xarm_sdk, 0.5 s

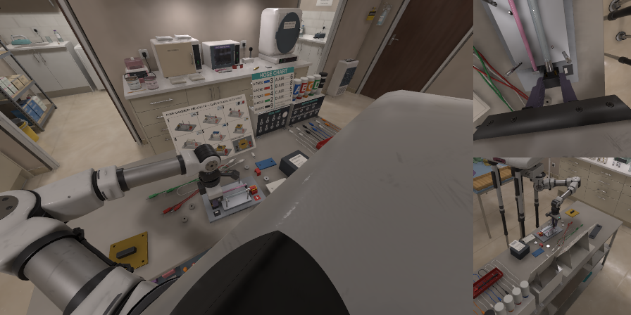R 528 -215 61, 1 0 -100, -94 34 -1, 29. Base. Camera 230 -56 601, 53 -49 -69, -68 -73 0
arm.set_servo_cartesian([527.8, -215.1, 61.5, -179.7, 0.3, -110.1])
arm.set_gripper_position(224)
base.move(0.0, 0.0, 0.0)

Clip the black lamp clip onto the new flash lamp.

arm.set_servo_cartesian([527.7, -215.1, 48.9, -179.6, 0.3, -110.0])
arm.set_gripper_position(145)
base.move(-0.1, -0.1, 0.0)
